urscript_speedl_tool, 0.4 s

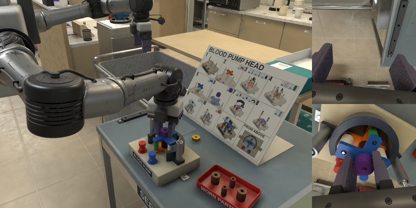R 24 452 657, 0 100 0, 93 0 -38, 28. L -62 313 1098, 0 100 0, 38 0 -92, 94. Base. Camera 563, 0 48 88, 100 1 0

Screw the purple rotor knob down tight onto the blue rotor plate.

speedl(in_tool([0.000, 0.000, 0.000, 0.00, 0.00, 0.01]), a=5) # right
rq_move(148) # right
speedl(in_tool([0.000, 0.000, 0.000, 0.00, 0.00, 0.00]), a=5) # left
rq_move(0) # left
set_base([0.000, 0.000, 0.000])
